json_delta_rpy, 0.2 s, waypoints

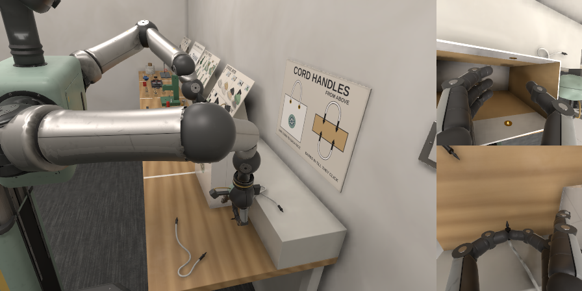R 564 -127 60, 0 13 -99, 1 99 13, 0, tips 0 -10 130, 23 84 143, 0 6 132, -23 78 145. L 569 83 207, 41 -29 -87, 2 -95 32, 56, tips 0 38 145, 23 -36 147, 0 -36 147, -23 -36 147. Base. Camera 299 -759 659, 26 86 -45, 96 -27 4

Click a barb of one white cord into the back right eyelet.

{"right": {"position": {"x": -15.1, "y": -3.6, "z": -26.9}, "rotation": {"roll": -6.3, "pitch": 0.4, "yaw": -0.5}, "thumb": {"thumb_x": 0.0, "thumb_y": 17.9, "thumb_z": -14.0}, "index": {"index_x": 0.0, "index_y": 4.9, "index_z": -3.7}, "middle": {"middle_x": 0.0, "middle_y": -28.2, "middle_z": -25.5}, "ring": {"ring_x": 0.0, "ring_y": 0.1, "ring_z": -0.1}}, "left": {"position": {"x": 0.1, "y": 0.0, "z": 0.3}, "thumb": {"thumb_x": 0.0, "thumb_y": -0.6, "thumb_z": -0.1}, "index": {"index_x": 0.0, "index_y": -0.4, "index_z": 0.0}, "middle": {"middle_x": 0.0, "middle_y": 0.2, "middle_z": 0.3}, "ring": {"ring_x": 0.0, "ring_y": 0.2, "ring_z": 0.3}}}
